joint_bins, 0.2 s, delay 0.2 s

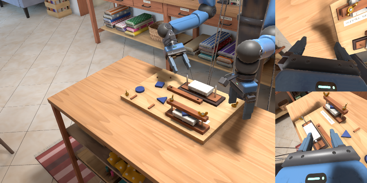R joints 6 -15 110 53 -77 106, 418 -77 151, 35 75 -56, 90 -43 -1, 58. L joints 9 17 94 1 -107 138, 543 284 168, 8 0 -100, -55 -84 -5, 94. Torso joints 816. Base. Camera 1324 639 837, -53 -62 -57, -71 70 -10

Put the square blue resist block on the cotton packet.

134 120 132 116 155 149 158 128 128 128 128 128 128 255 128 128 128 128
